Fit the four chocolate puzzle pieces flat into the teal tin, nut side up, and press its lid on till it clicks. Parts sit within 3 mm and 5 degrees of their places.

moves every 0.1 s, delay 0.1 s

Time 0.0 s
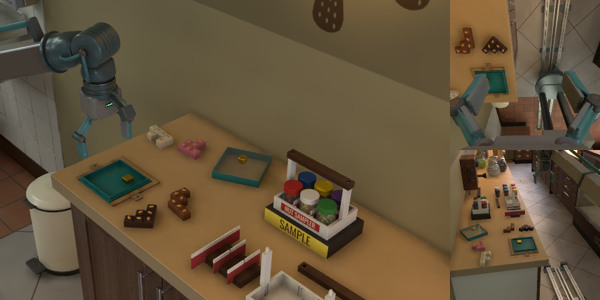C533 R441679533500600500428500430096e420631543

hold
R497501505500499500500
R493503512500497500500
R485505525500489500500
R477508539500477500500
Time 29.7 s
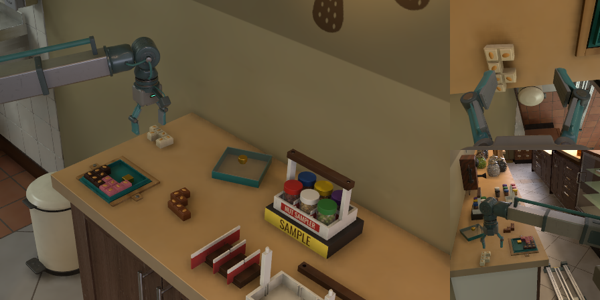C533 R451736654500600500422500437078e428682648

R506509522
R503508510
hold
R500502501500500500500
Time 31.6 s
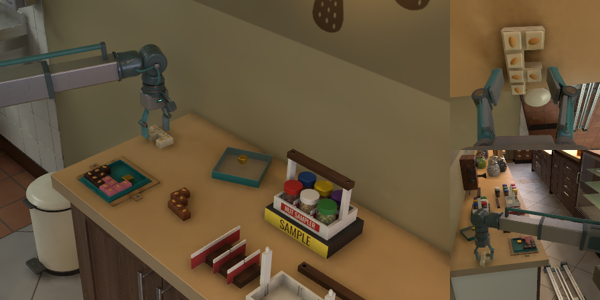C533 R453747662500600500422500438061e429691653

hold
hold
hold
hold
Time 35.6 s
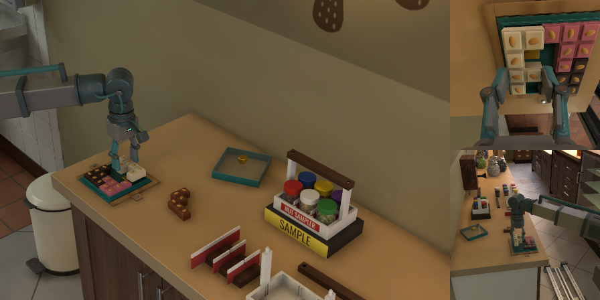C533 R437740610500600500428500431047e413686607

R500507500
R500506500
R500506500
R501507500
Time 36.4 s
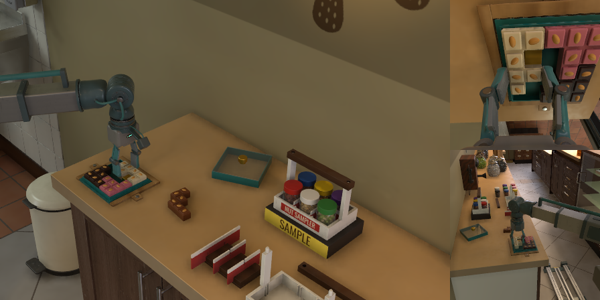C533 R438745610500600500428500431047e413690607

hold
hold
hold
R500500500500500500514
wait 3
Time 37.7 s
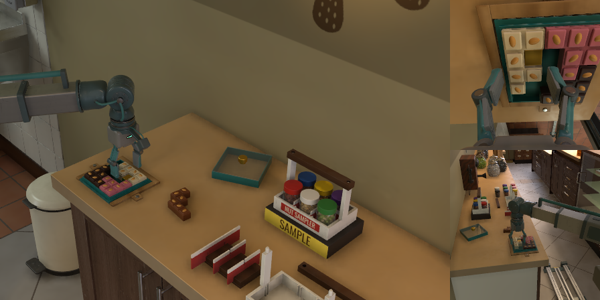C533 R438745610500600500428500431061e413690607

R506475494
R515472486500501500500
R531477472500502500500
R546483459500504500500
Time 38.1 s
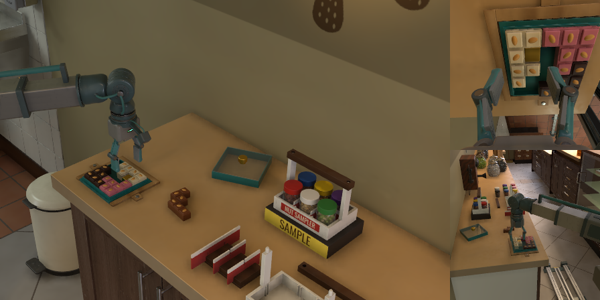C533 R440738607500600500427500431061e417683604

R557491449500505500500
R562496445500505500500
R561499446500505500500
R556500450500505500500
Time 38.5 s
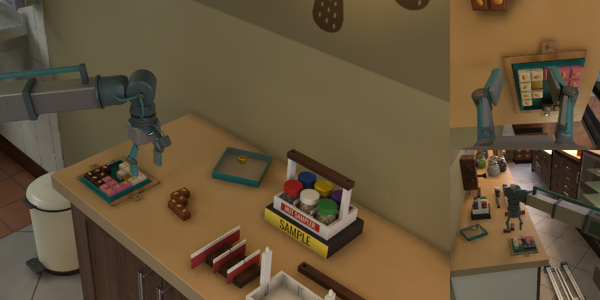C533 R456735594500600500424500435061e431681594

R547503458
R536506467500503499500
R523510479
R511512489
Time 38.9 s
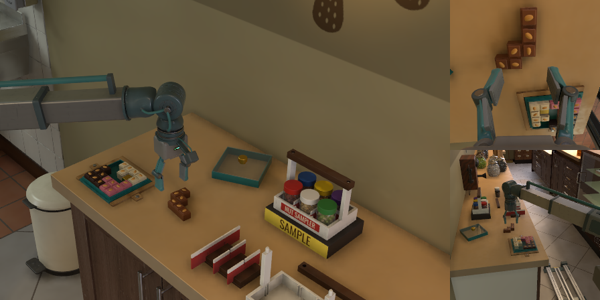C533 R472735580500600501422500438061e447681582

R504509496
R501505499499500500500
hold
hold
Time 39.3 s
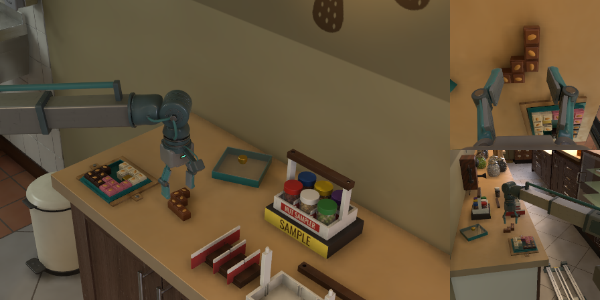C533 R475738578500600500421500439061e450684579

hold
R500509501
R500517501
R501522501
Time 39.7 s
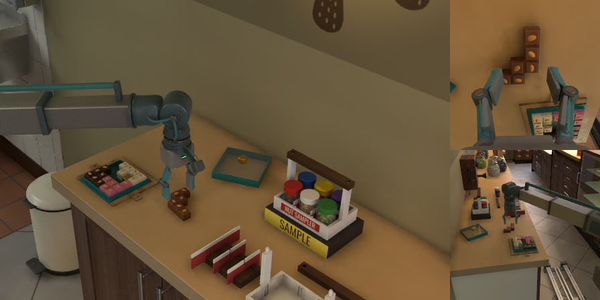C533 R475740578500600500421500439061e450684580

R500520501
R500513501
hold
R500503500
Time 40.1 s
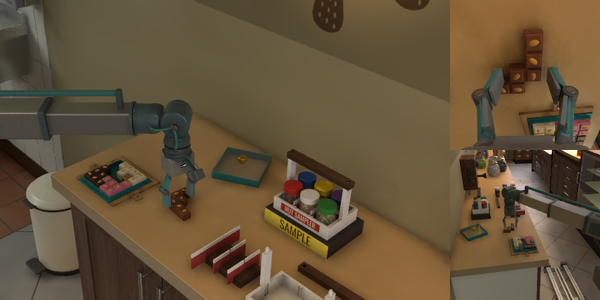C533 R475746578500600500421500439061e450690580

hold
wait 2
R500500500500500500481
hold
hold
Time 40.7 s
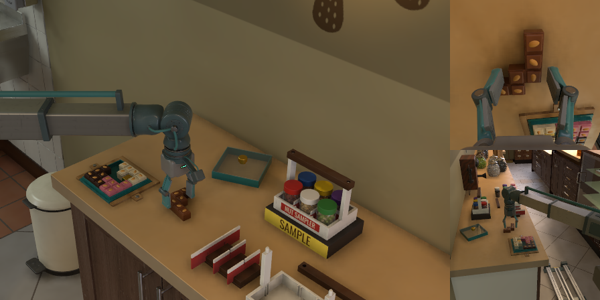C533 R475746578500600500421500439061e450690580

hold
hold
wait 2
R500500500500500500493
R500500500500500500504
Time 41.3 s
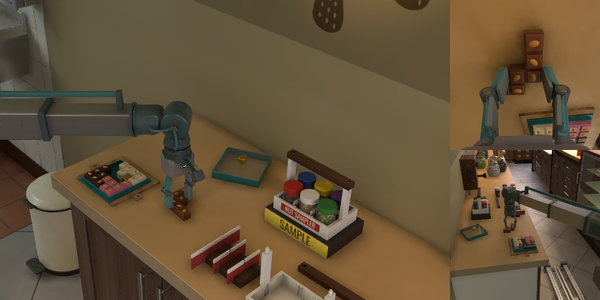C533 R475746578500600500421500439047e450690580

hold
hold
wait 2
R500492500
R500482500
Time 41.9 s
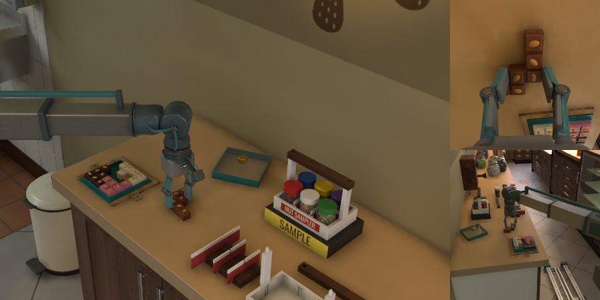C533 R475746578500600500421500439047e450690580

R497469502
R491461507500499500500
R476461517500498500500
R460468529500497500500
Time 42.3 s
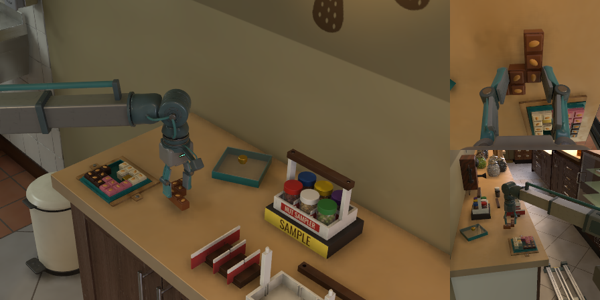C533 R474736579500600500421500438047e449684580

R445479539500496500500
R436490546500496500500
R432496549500496500500
R431499550501496501500
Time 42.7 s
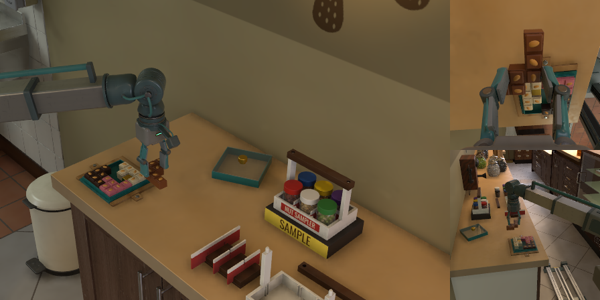C533 R454730593501600499424500435047e429677593

R435502547501496501500
R443505541501496501500
R456512531500497500500
R470518522
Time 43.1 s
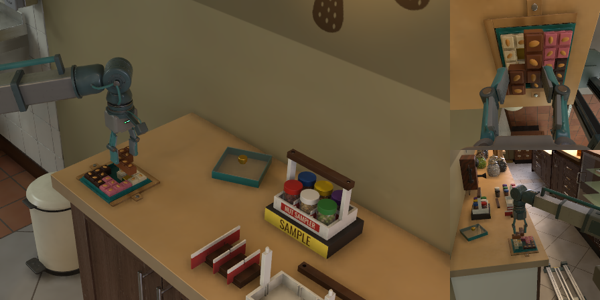C533 R436731605500600500427500432047e413678602

R483520512
R492518506
R497512502
hold
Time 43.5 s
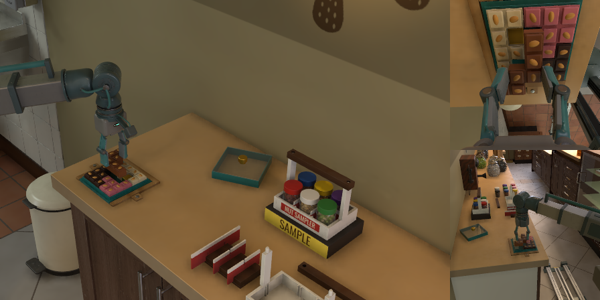C533 R430737609500600500427500431047e405683607

hold
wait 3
R500501500
R500503500
R500504500
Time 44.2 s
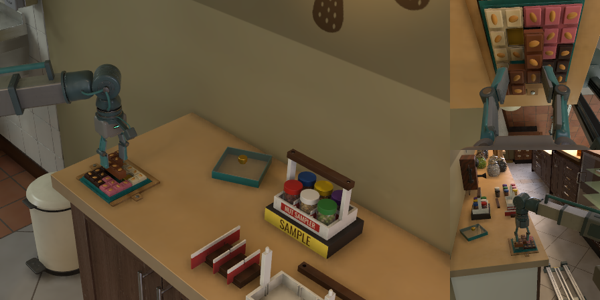C533 R430738609500600500427500431047e405684607

R500505500
R500506500
R500507500
R500507500
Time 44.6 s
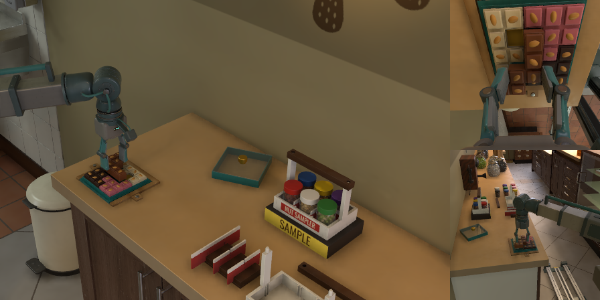C533 R430739609500600500427500431047e405685607

R500506500
R500506500
R500506500
R500506500
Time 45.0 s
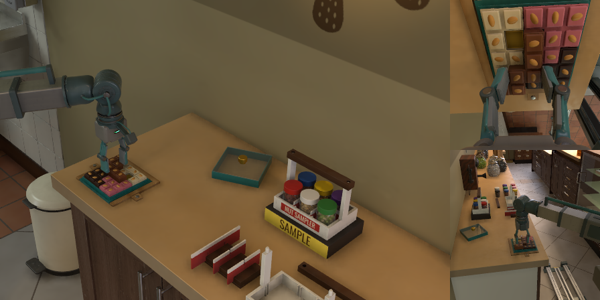C533 R430742609500600500427500431047e405687607

R500505500
hold
hold
hold
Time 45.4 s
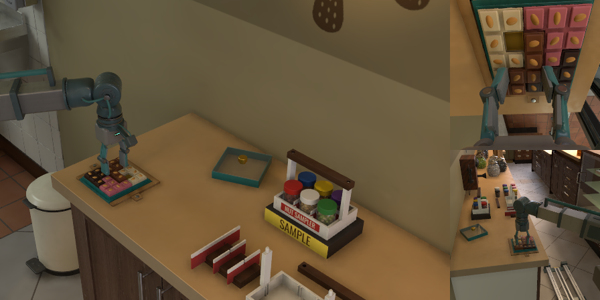C533 R430743609500600500427500431047e405689607

hold
R500500500500500500510
R500500500500500500507
hold
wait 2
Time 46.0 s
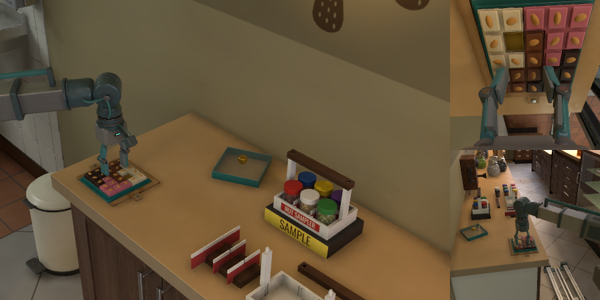C533 R430743609500600500427500431053e405689607

hold
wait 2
R500492500
R502483500
R513476501
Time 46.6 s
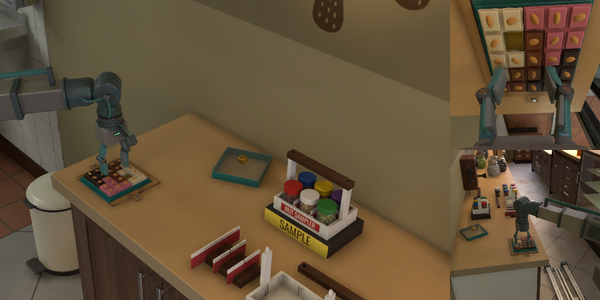C533 R430742609500600500427500431054e405689607

R529475503500501500500
R552480506500504500500
R570488508500507500500
R583494509500509500500
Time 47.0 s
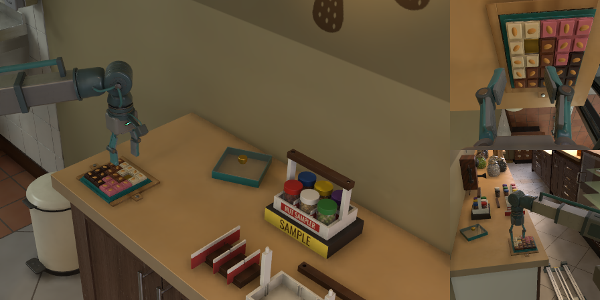C533 R443735611500600500425500434054e418681608

R589498510500510500500
R590499510500510500500
R591500511500510500500
R591500510500510500500
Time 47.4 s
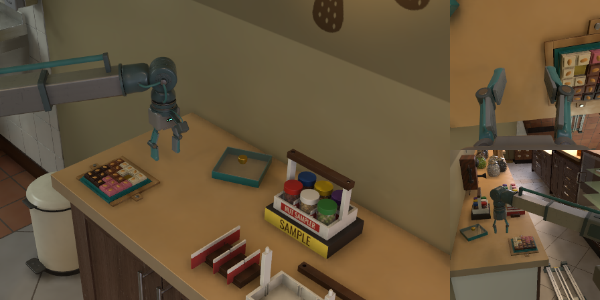C533 R468734614500600500419500441054e440680611

R590500510500510500500
R587500510500510499500
R582500510500509499500
R571500508500507499500
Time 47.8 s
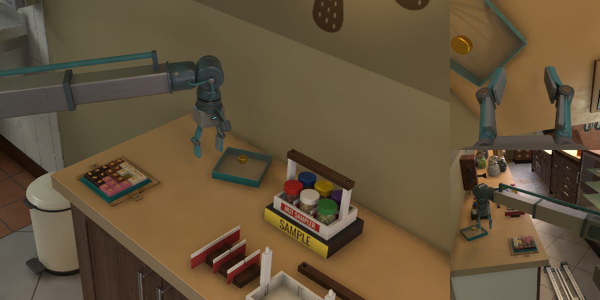C533 R499734619500600500413499452054e475680616

R559500507500505499500
R542502505
R527502503
R515502502
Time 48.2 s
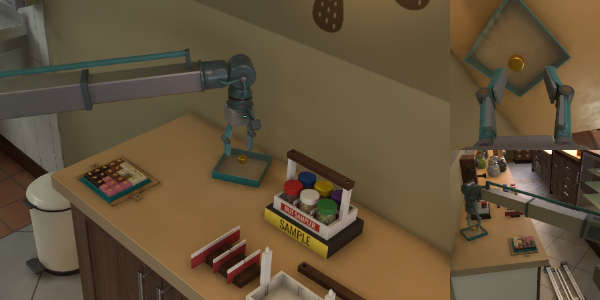C533 R514734621500600500411500455054e488680618

hold
R502501500
hold
hold
R500500500
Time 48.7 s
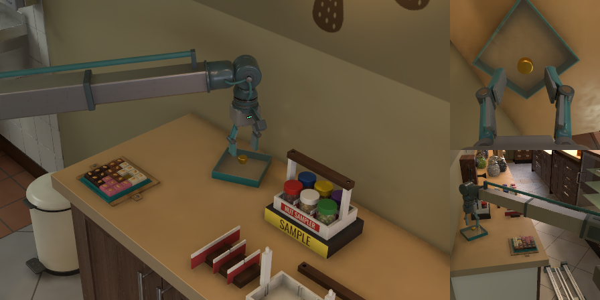C533 R517735621500600500411500455054e492680618

R500502500500500500488
R500509500
R500518500
R500522500
R500521500
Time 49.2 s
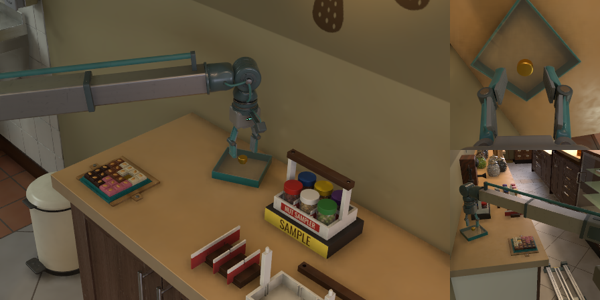C533 R517738621500600500411500455042e492684618

R500514500
hold
hold
hold
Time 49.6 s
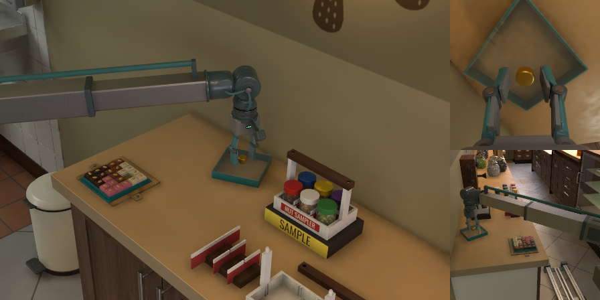C533 R517743621500600500411500455042e492687618

hold
R500500500500500500472
hold
hold
hold
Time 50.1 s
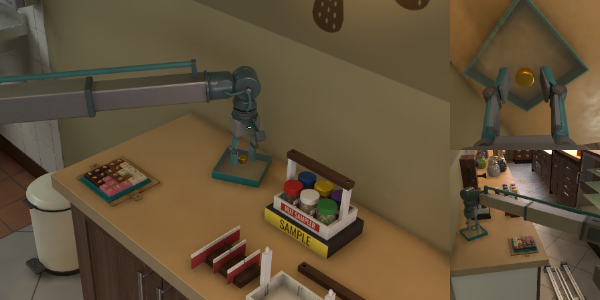C533 R517743621500600500411500455039e492687618

hold
hold
hold
hold
R500491500
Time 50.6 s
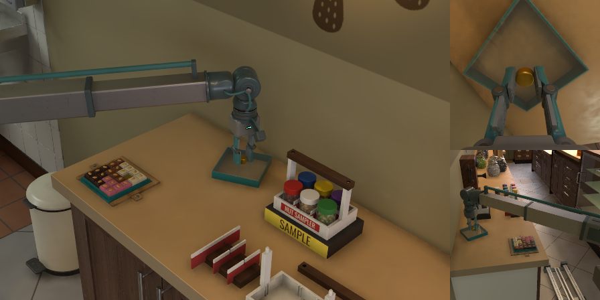C533 R517743621500600500411500455025e492687618

R499481500
R495467499500501500500
R487459497500502500500
R467461494500505500500
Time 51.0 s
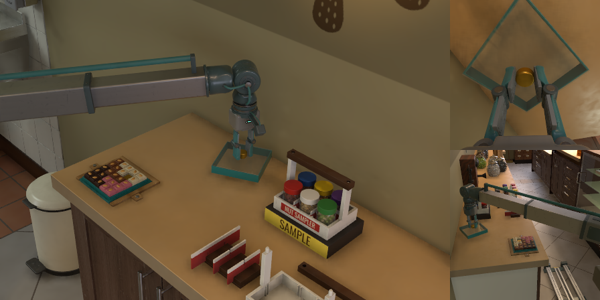C533 R516736621500600500410500456025e491683618

R446470490500509500500
R428481487500512500500
R417490485500513501500
R413497484500514501500
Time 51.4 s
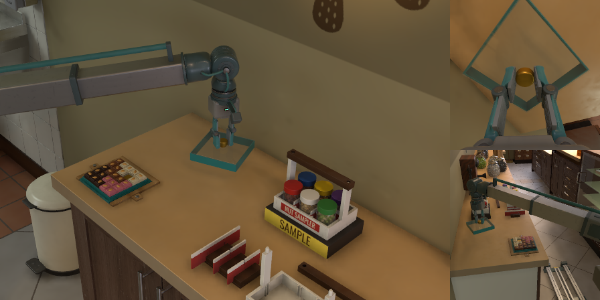C533 R496727617501600500406500466025e471673614

R412499484500515501500
R411500484500515500500
R411500484500515500500
R411500484500514500500
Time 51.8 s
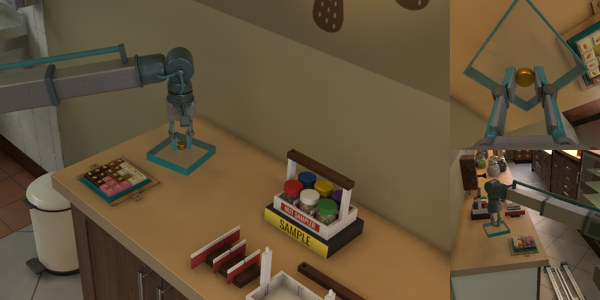C533 R468727611501600500402500482025e443674609

R413500485500514501500
R419501486500513501500
R427504487500512501500
R443511490500509500500
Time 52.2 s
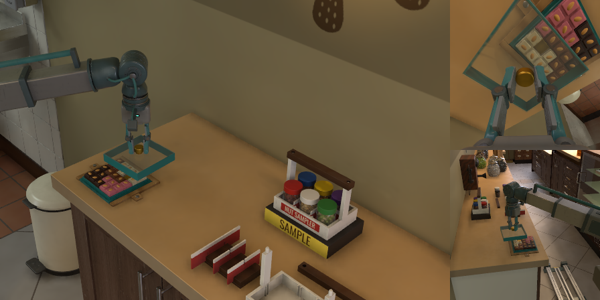C533 R444727606500600500400500495025e423674605

R460518493
R477521496
R489519498
R496512499
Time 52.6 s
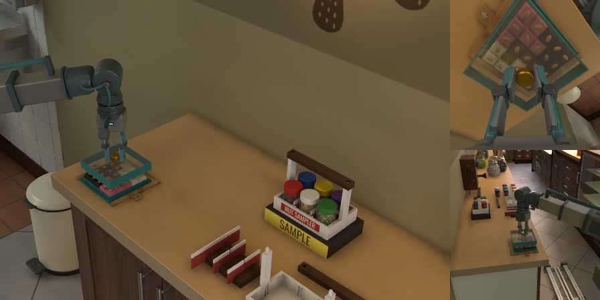C533 R432732604500600500400500501025e407679602

hold
R500502500
hold
hold
R500501500
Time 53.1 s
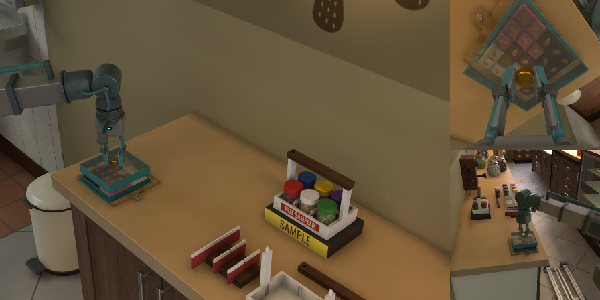C533 R431734603500600500400500501025e406681602

R500502499
R500504499
R500506499
R500507500
R500507500
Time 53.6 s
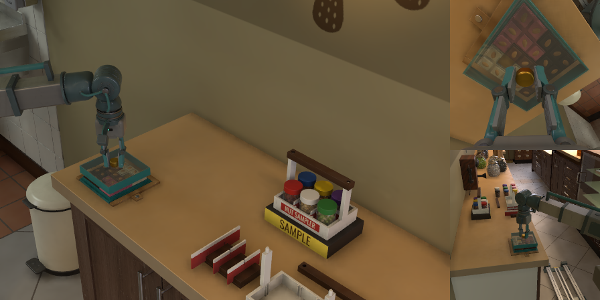C533 R431736603500600500400500501025e406683602

R500507500
R500507500
R500508500
R500508500
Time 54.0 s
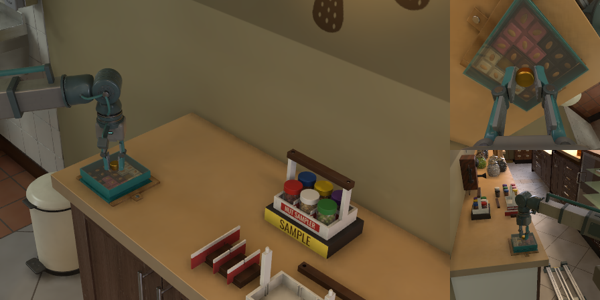C533 R431738603500600500400500501025e406684602

R500506500
hold
hold
hold
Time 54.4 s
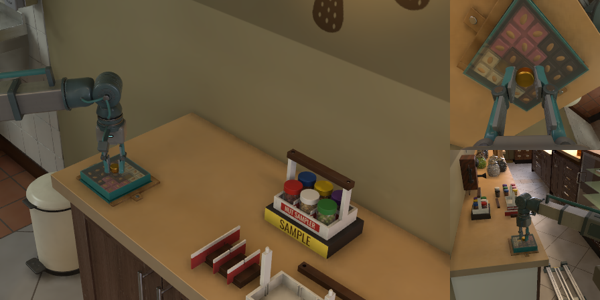C533 R431740603500600500400500501025e406686602

R500503500
R500506500
R500509500
R501511500
R501513500
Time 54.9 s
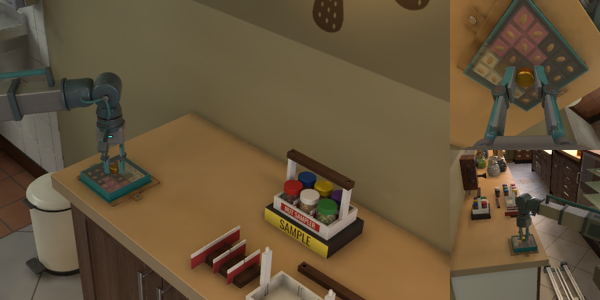C533 R431740603501600500400501501025e406686602

R501514500
hold
R501513500
R501507500
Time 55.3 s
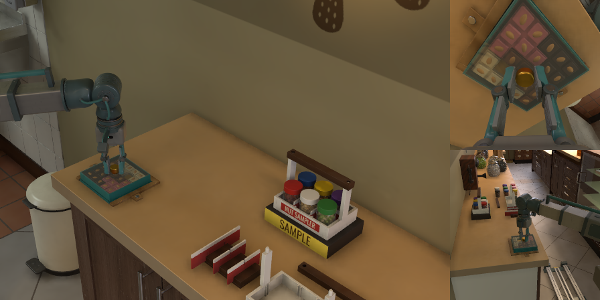C533 R431741603501600500400501501025e406687602

R501501500
R501500500
R501499500
hold
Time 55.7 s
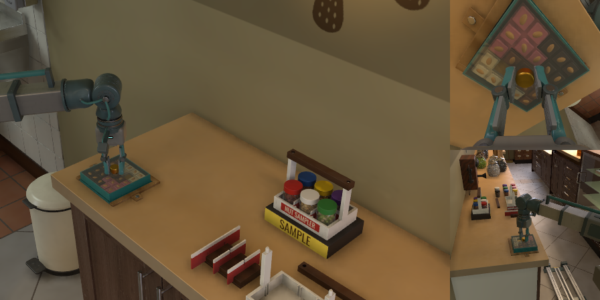C533 R431741603501600500400501501024e406687602

hold
R501500500500500501518
hold
hold
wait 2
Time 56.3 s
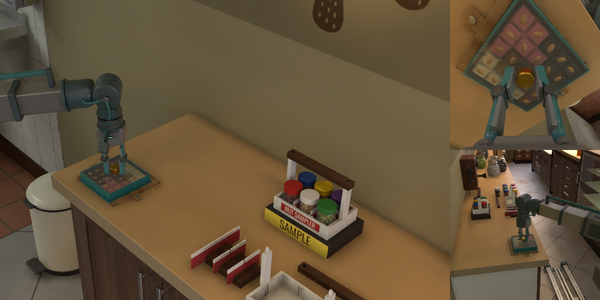C533 R431741603500600500400500501031e406687602

hold
R499499500
R499493500
R499484500
